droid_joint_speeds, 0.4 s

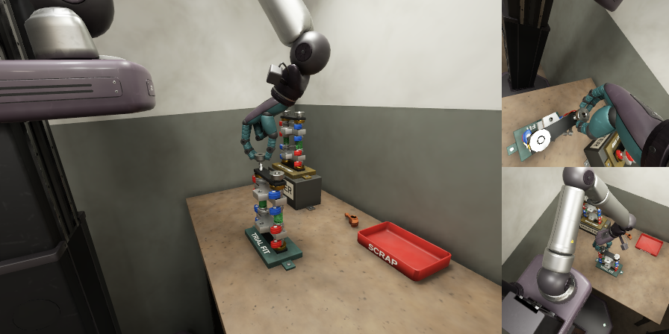R joints -9 55 -29 107 -130 -68 0, 373 -18 233, 0 0 -100, -60 80 0, 25, tips 15 27 124, 23 66 125, 6 67 126, -10 43 55, -22 42 51. Torso joints 904. Base. Camera 165 -512 372, 33 89 -30, 93 -36 -6

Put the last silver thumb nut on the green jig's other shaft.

[0.02, 0.08, 0.03, -0.03, 0.04, 0.04, -0.04, 0.89, 0.000, 0.000, 0.000, 0.000, 0.000, 0.000, 0.000, 0.000, 0.000, 0.000, 0.000, 0.000, 0.000, 0.000, 0.000, 0.000, 0.000, 0.000, 0.000]
